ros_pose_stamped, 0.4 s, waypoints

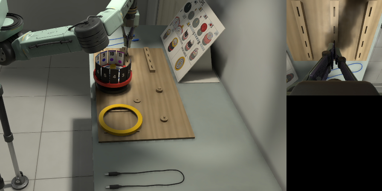R 696 176 91, 0 0 -100, -100 0 0, 2. Base. Camera 509 -1136 826, 17 77 -61, 99 -15 9
pose: {position: {x: 0.6961, y: 0.1757, z: 0.0905}, orientation: {x: -0.706, y: 0.708, z: 0.002, w: 0.000}}
gripper: {position: 0.0019}
base: {forward: 0.0000, left: 0.0000, turn_left: 0.000}

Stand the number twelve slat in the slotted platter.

pose: {position: {x: 0.6908, y: 0.1318, z: 0.1686}, orientation: {x: -0.750, y: 0.661, z: 0.000, w: -0.003}}
gripper: {position: 0.0000}
base: {forward: 0.0001, left: 0.0000, turn_left: 0.000}
